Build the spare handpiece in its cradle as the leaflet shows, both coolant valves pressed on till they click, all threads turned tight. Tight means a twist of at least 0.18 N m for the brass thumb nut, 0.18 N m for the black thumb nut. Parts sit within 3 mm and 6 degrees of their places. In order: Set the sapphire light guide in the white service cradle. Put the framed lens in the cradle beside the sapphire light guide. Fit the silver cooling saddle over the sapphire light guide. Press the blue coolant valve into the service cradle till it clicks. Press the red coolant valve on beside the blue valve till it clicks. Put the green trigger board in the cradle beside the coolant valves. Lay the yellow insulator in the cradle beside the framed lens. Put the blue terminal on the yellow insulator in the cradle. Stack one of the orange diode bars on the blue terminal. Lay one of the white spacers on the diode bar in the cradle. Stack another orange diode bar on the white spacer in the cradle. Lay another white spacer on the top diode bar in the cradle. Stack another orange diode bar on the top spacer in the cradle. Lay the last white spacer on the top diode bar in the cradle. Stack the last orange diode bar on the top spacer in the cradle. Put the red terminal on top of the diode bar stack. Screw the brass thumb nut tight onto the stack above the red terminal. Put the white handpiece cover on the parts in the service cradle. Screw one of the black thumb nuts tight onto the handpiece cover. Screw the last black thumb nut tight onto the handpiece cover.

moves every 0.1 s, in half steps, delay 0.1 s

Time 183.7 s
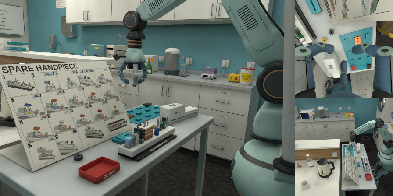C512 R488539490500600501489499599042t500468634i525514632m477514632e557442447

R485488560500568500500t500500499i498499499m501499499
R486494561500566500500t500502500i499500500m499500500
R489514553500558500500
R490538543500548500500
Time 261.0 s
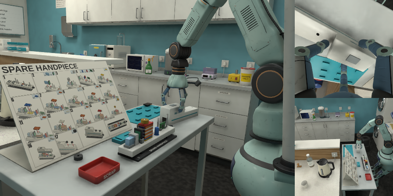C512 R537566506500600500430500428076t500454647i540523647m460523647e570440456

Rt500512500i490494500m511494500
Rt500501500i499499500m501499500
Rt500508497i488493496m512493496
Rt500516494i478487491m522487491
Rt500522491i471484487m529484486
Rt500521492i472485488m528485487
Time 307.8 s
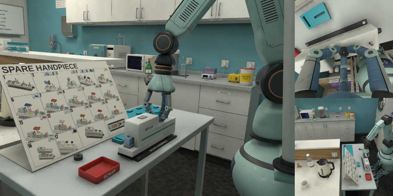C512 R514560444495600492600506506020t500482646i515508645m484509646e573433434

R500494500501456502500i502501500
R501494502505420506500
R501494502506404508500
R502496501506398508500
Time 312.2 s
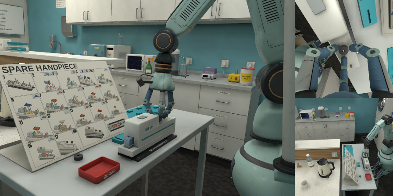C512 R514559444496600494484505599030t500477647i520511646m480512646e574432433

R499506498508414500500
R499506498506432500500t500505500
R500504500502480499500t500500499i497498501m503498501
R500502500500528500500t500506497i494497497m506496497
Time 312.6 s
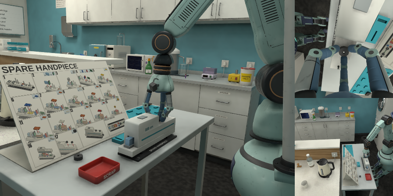C512 R514560444498600497434501575023t500481647i517510646m483510646e572433433

R500502500498550499500t500514493i484491491m516491491
R500500500499550498500t500516493i482491489m516490489
R499500502499532498500
R499500502500512500500i482494490m513488491
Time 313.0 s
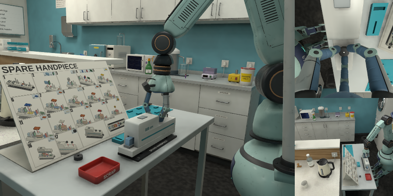C512 R514560444498600497461502592019t500483646i517506645m487511645e572433433

Rt500515493i479494489m515486490
R500498500t500517491i476494487m517485488
R500498500500502500500t500523487i470490480m523481482
R499500502500510500500t500533477i459483464m534475466
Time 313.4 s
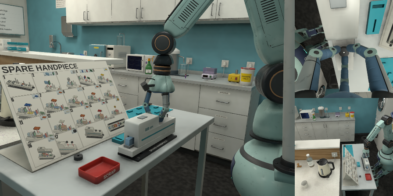C512 R514560444498600497463502593018t500483646i517506645m487511645e572433433

R499500502500520500500t500534475i458483461m536474463
R499500502500524500500t500534475m536473462
R499500502500526500500i457485462m535472463
R499498502500526500500i456486461m533471463
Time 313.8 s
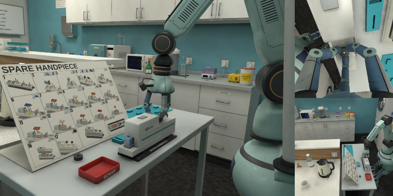C512 R514561444498600497476502597017t500484645i517503644m489512644e572433433

R498498501498526499500
R498498501498526499500i455488461m532469463
R499498502500526500500
R499498502500526500500t501533476i455489461m531468463
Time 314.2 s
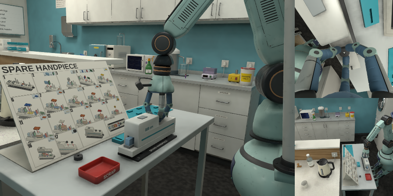C512 R514561444498600497495503600017t500484645i517503644m489513644e571433433

R499498502500526500500
R499498502500526500500t501533476i454490461m531467462
R499498502500524500500
R499498502500520500500
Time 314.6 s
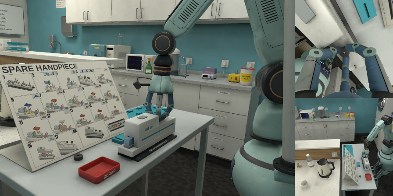C512 R514561443498600497513503599017t500484645i517503644m489512644e572433433

R499498502500514500500t501533476i454491461m531466461
R499498502498510499500
R499498502498510499500t501533476i454492461m531465461
R499498502500510500500t501533477i453493461
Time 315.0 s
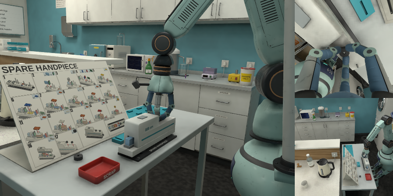C512 R514561443498600496522504597017t500484645i517503644m489512644e572433433

R499498502500510500500t502533476m530464460
R500500500500498500500t502533476i453494461m530464461
R500500500500496500500t502533476m529463461
Rt502533477i453494461
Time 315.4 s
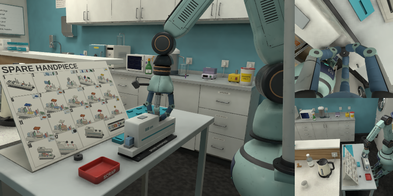C512 R514561443498600496522504597017t500484645i517503644m489512644e571433433

Rt502533477i453494461
Rt502533476m529463461
Rt501526484i458493469m527469470
Rt500509495i485496493m510487493
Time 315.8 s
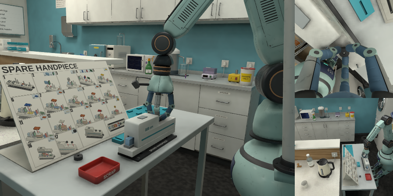C512 R514561443498600496522504597017t500484645i516504644m488512644e571433433

Rt500499500i501500500m500501500
Rt500497500i502502500m498501500
Rt500496500i503503500m496502500
hold
hold
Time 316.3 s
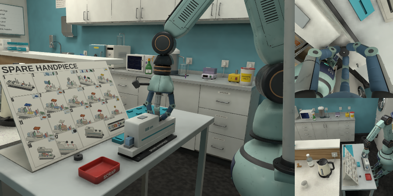C512 R514560444498600496523504597023t500482645i520504645m486514645e572433433

Rt500497500
R498500499502496501500t500497500
R500498500499472502500t500496500
R499494502499444504500
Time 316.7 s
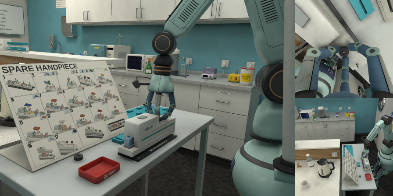C512 R514560444498600496522504597026t500480644i521506645m484515645e572433433

R501492502500426506500i500501500
R501492502503424505500t500499501i501503501m497499501
R500496500503450503500t500498501i501505501m496499501
Rt500498502m495499502
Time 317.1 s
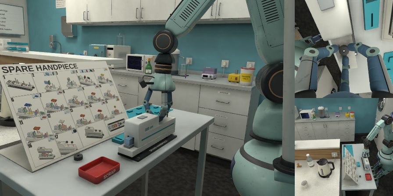C512 R514559444496600494473504596028t500477645i521507645m484514645e573433433

R500500500500498500500i501504501
hold
hold
R500488500t500499500i501502501m498500500
